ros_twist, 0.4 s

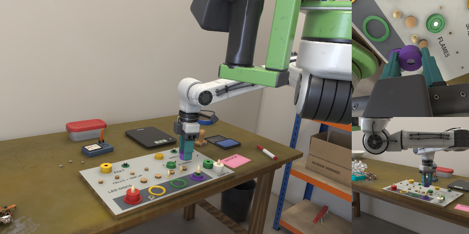R 737 -121 834, 1 0 -100, 82 -57 1, 37. Camera 247 626 1234, 56 -77 -29, -79 -60 7

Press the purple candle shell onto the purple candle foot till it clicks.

twist: {linear: {x: -0.111, y: -0.027, z: -0.022}, angular: {x: 0.00, y: 0.00, z: 0.00}}
gripper: {position: 0.027}
